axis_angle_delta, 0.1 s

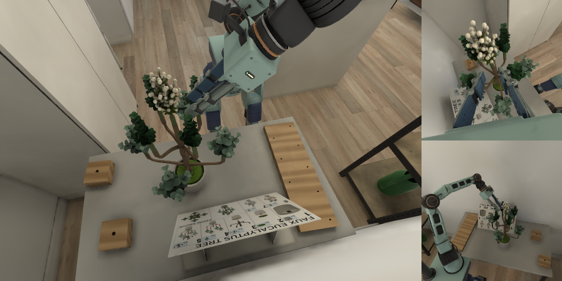R 458 -244 516, -16 -64 -75, -97 25 0, 35. Base. Camera 756 -263 843, -51 8 -86, 21 98 -3

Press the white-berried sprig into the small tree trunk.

position: 0.8 2.9 1.4; rotation: -0.95 0.31 0.01 7.2; gripper: 4.5
base: 0.0 0.0 0.0
